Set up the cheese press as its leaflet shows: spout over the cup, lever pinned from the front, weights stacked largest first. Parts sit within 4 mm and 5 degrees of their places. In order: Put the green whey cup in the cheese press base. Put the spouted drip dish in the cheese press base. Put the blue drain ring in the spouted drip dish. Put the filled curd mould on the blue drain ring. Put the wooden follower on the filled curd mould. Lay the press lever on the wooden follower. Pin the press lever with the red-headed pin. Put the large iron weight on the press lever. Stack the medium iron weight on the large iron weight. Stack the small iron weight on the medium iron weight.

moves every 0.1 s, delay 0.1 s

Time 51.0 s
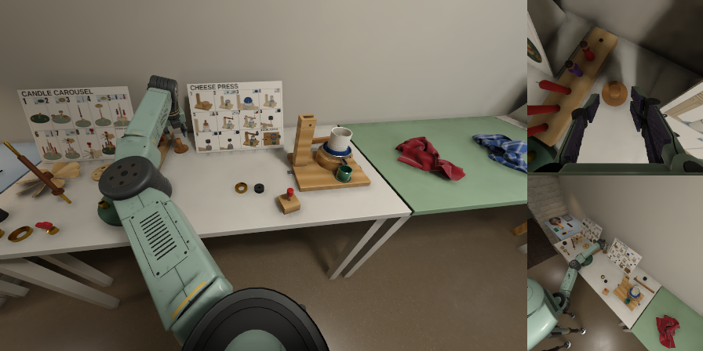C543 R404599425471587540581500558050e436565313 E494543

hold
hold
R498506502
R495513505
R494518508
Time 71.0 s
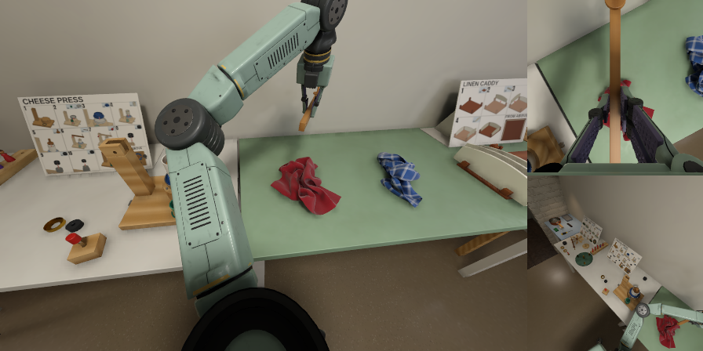C543 R539556390513595528591500458015e468542325 E494543

R541492491500516500500
R529497495500511499500
R519501496501506499500
R510501498500503499500
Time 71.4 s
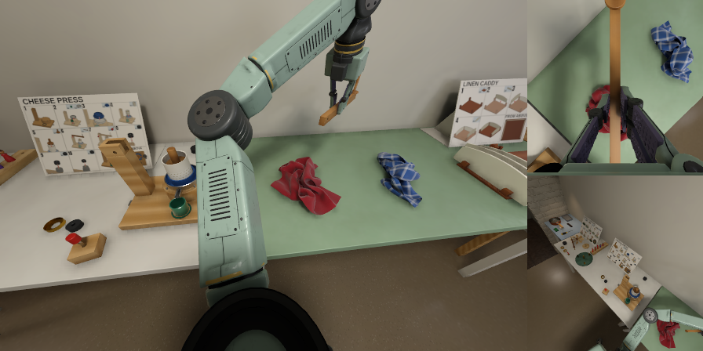C543 R557553386519595524577500436015e480540328 E494543

hold
R500500500500500500500
hold
hold
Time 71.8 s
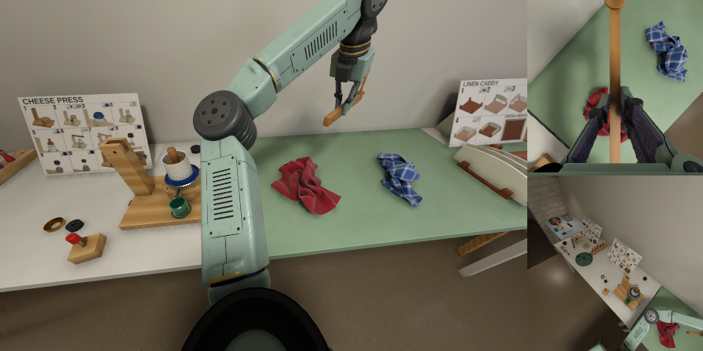C543 R560553385520595523575500434015e482540328 E494543

B500501500
B499504500
B499507500
B498510500
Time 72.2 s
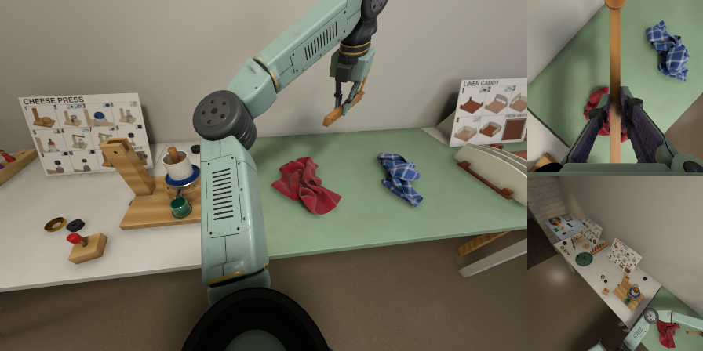C543 R560553385520595523576500434015e482540328 E494543

B498513500
B498516500
B497519500
B496521500
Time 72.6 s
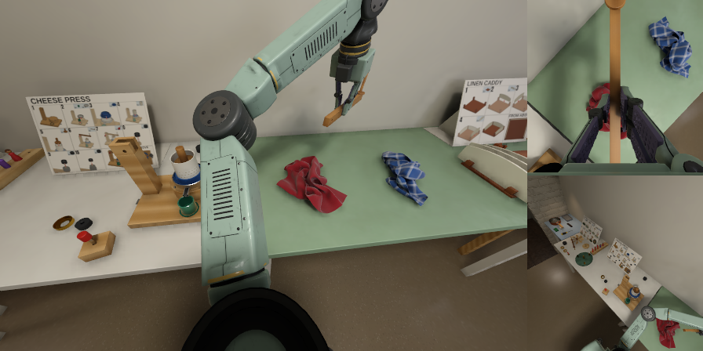C543 R560553385520595523576500435015e483540328 E494543

B496523500
B496526500
B496528500
B495531500
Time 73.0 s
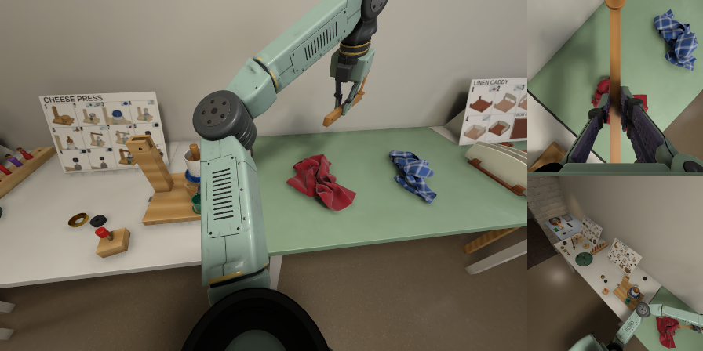C543 R560553385520595523576500435015e483540328 E494543

B495532500
B494535500
B494536500
B494538500
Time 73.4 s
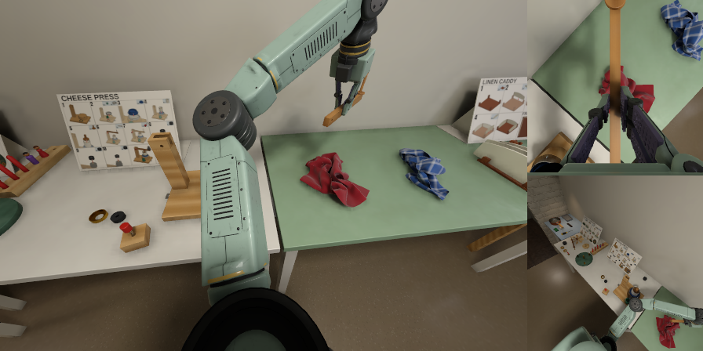C543 R560553385520595523576500435015e484540329 E494543

B494540500
B494541500
B493542500
B493543500
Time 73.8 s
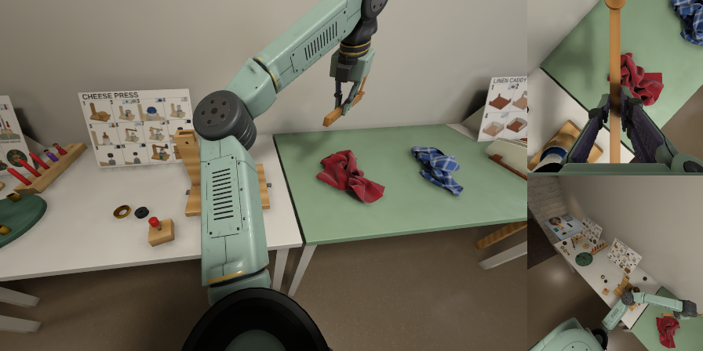C543 R560553385520595523576500435015e484540329 E494543

B493543500
B493545500
B492546501
B493545501
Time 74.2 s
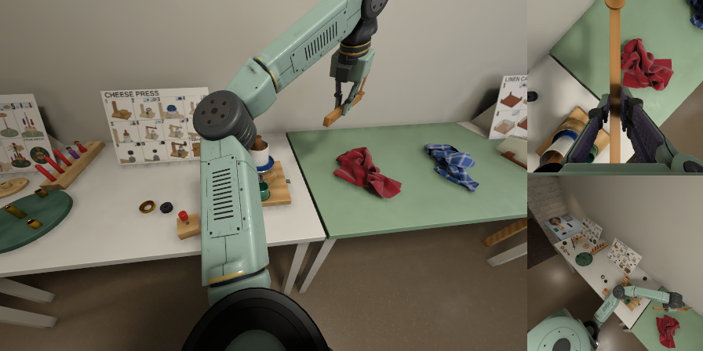C543 R560553385520595523576500434015e484540329 E494543

B493546500
B493546499
B492546500
B493544500
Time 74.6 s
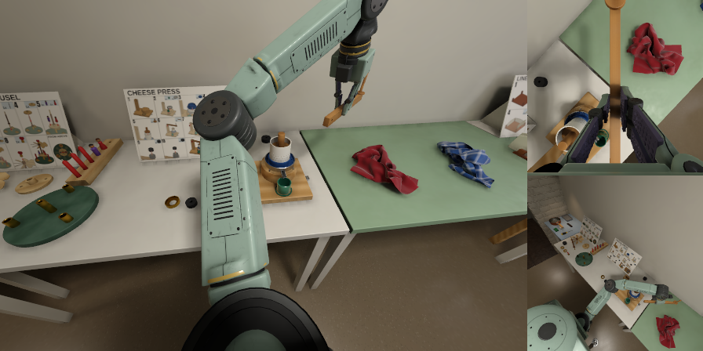C543 R560553385520595523576500435015e485540329 E494543

B493544500
B493543500
B493543500
B493542500
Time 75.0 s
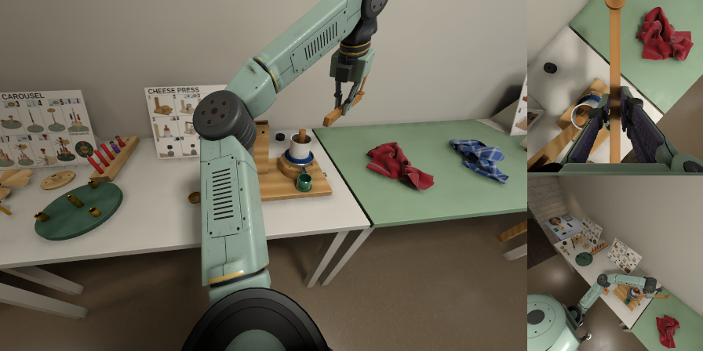C543 R560553385520595523576500435015e484540329 E494543

B494540500
B494538500
B494537501
B494535500
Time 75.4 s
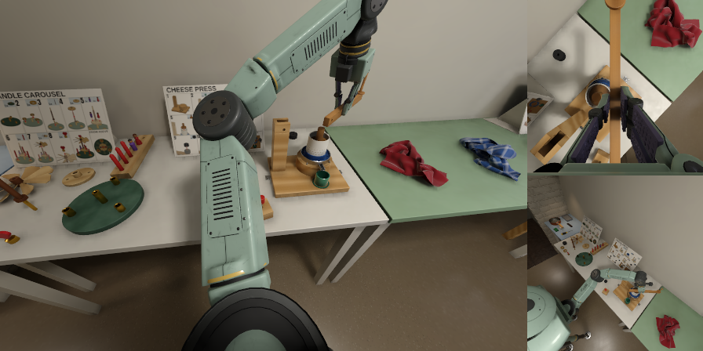C543 R560553385520595523576500435015e484540329 E494543

B495533500
B495531500
B495529500
B496526500
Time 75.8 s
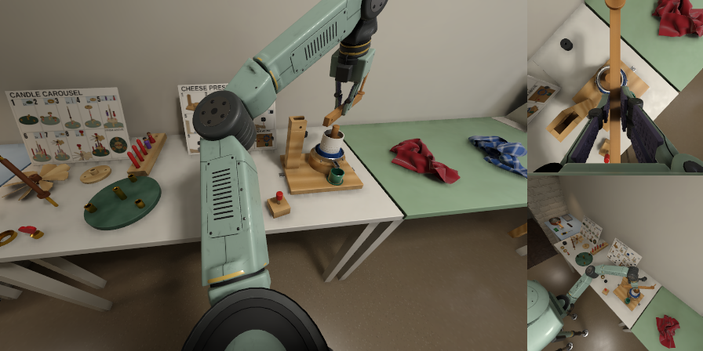C543 R560553385520595523576500435015e483540329 E494543

B496524500
B497522500
B497519500
B497516500
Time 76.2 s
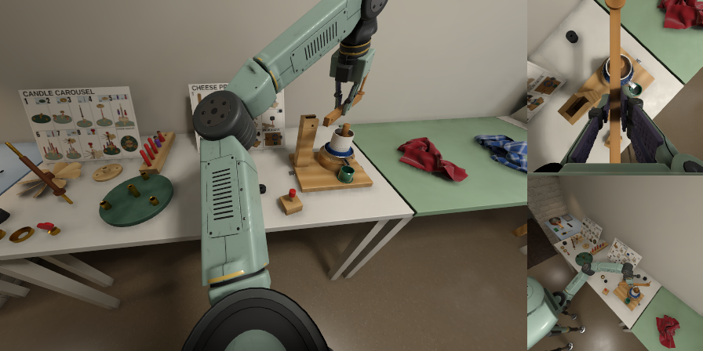C543 R560553385520595523576500435015e483540328 E494543

B498513500
B499510500
B499508500
B499505500
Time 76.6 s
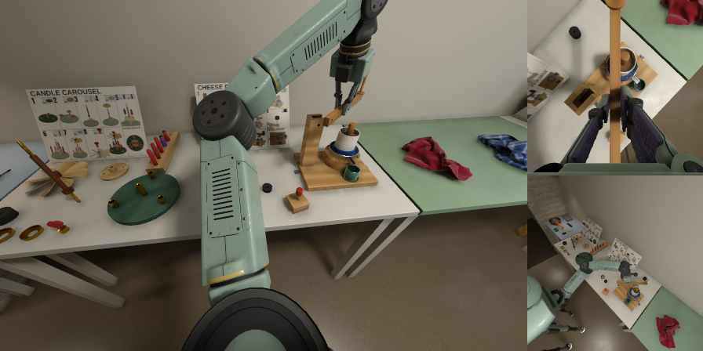C543 R560553385520595523576500435015e482540328 E494543

hold
hold
hold
R501493491500502500500
